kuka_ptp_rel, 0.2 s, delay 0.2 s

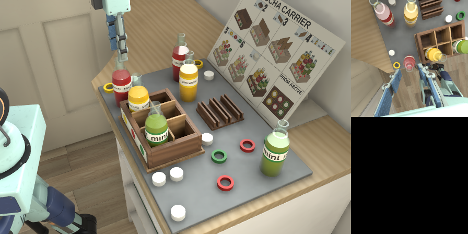R joints -55 9 -8 112 2 59 27, 305 301 210, 0 0 -100, 32 -95 0, 55. Torso joints 399. Base. Camera 355 -557 738, 9 73 -68, 99 -12 0

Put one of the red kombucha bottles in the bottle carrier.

PTP_REL {A1 0.06, A2 0.41, A3 0.05, A4 0.39, A5 0.08, A6 -0.77, A7 -0.07}
